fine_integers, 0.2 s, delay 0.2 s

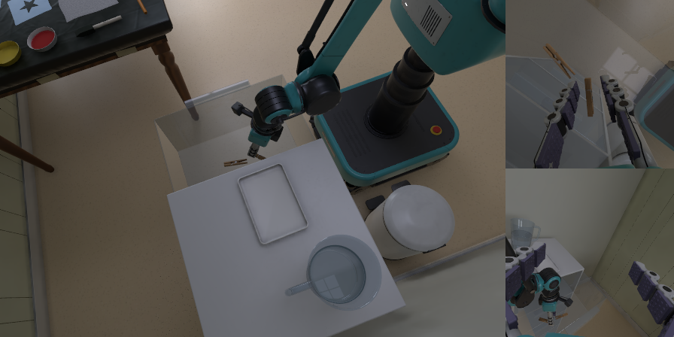R 516 -13 1221, 71 70 -7, 70 -70 15, 116. L 648 129 728, 19 -15 -97, -65 -76 -1, 34. Camera 722 526 1568, -5 -37 -93, -94 34 -9
51636,-1284,122053,-18214,-9107,-18040,11600,64763,12937,72799,28514,-10606,3554,3429

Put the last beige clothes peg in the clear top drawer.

51653,-1294,122051,-18207,-9111,-18051,11600,64761,12881,75382,28513,-10608,3568,3432
